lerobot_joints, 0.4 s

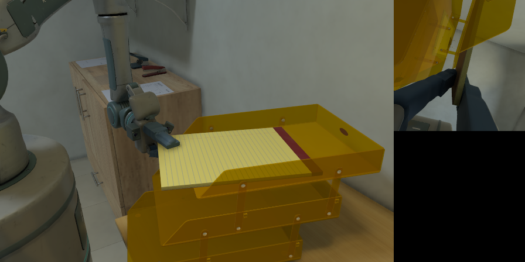R joints -39 62 120 -58 89 -90, 379 9 209, 12 -99 0, 2 0 100, 7. Torso joints 255. Camera 143 -607 546, 40 82 -42, 89 -46 -4
{"j1.pos": -38.8, "j2.pos": 61.9, "j3.pos": 119.8, "j4.pos": -58.3, "j5.pos": 88.8, "j6.pos": -89.5, "grip.pos": 8, "t1.pos": 255.1}

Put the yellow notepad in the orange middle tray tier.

{"j1.pos": -44.3, "j2.pos": 48.7, "j3.pos": 129.9, "j4.pos": -54.5, "j5.pos": 86.6, "j6.pos": -101.3, "grip.pos": 0, "t1.pos": 255.3}
